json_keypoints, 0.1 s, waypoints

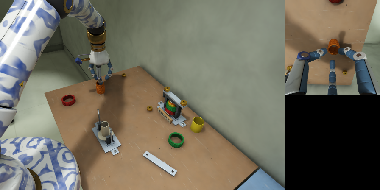R 460 395 929, 0 -1 -100, 49 87 -1, 35, tips 0 -25 147, 22 13 147, -22 13 146. Base. Camera 207 -292 1430, 45 63 -64, 84 -54 6
{"arm": {"points": [460.8, 396.5, 1049.0, 446.9, 371.5, 929.3, 473.7, 419.1, 928.7], "thumb": [0.0, -25.2, 146.7], "index": [22.0, 12.5, 146.9], "middle": [-22.0, 12.7, 146.4]}, "base": [0.0, 0.0, 0.000]}

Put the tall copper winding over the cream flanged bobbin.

{"arm": {"points": [458.1, 397.7, 1046.7, 441.2, 368.7, 927.0, 472.9, 425.9, 926.5], "thumb": [0.0, -31.2, 146.8], "index": [27.5, 16.0, 146.9], "middle": [-27.5, 16.2, 146.4]}, "base": [0.2, 0.1, 0.001]}
